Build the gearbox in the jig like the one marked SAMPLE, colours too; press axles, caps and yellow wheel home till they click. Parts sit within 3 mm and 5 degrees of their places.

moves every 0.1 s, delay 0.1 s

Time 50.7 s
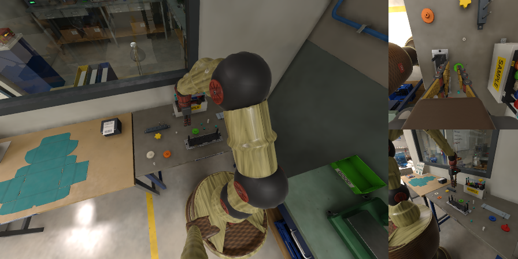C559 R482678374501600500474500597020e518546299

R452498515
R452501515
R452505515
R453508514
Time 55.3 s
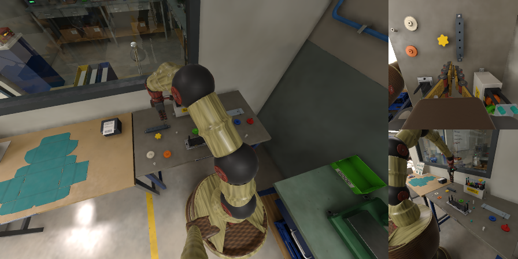C559 R454681384499600500474499596004e503556310

R551493487
R551497486
R551500487
R552502487
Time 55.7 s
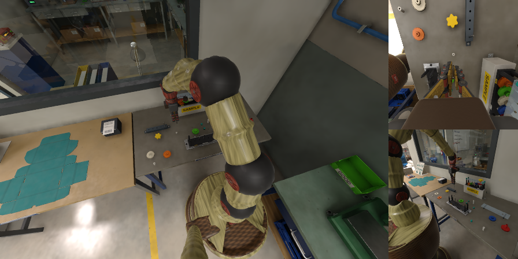C559 R473681379499600500474499596004e514549303

R552504487
R551506487
R551508486
R550510487
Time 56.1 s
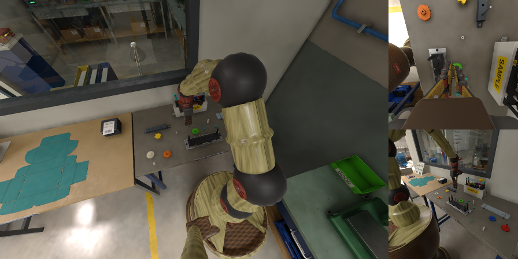C559 R494684374499600500474500596004e524546298

R550512487
R549515487
R546517488
R542519489
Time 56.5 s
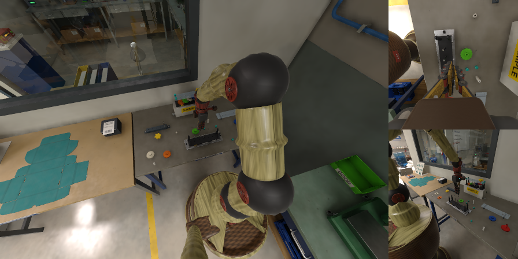C559 R515691368499600500474500597004e531545297

R533519492
R523519493
R512515497
R504510498
